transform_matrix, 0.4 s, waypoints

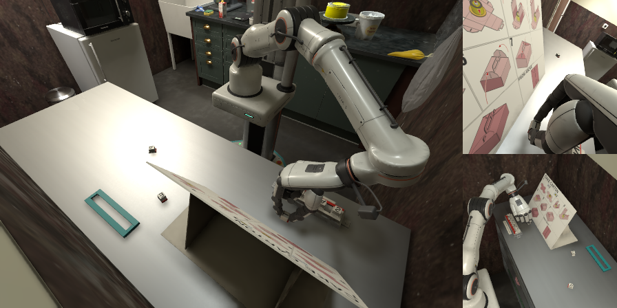R 537 447 44, 18 -5 -98, 6 -100 6, 5, tips 21 45 176, 23 81 178, 9 62 99, -14 57 88, -30 56 80. Base. Camera 869 496 585, -57 -40 -72, -58 81 1
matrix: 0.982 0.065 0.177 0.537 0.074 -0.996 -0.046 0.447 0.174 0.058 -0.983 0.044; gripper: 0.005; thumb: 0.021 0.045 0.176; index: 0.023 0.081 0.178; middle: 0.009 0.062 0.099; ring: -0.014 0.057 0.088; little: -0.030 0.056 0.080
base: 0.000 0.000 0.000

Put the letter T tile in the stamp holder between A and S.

matrix: 0.878 0.441 0.186 0.515 0.445 -0.895 0.024 0.470 0.177 0.061 -0.982 0.106; gripper: 0.000; thumb: 0.022 0.061 0.172; index: 0.025 0.066 0.173; middle: 0.009 0.062 0.093; ring: -0.014 0.058 0.083; little: -0.030 0.057 0.075
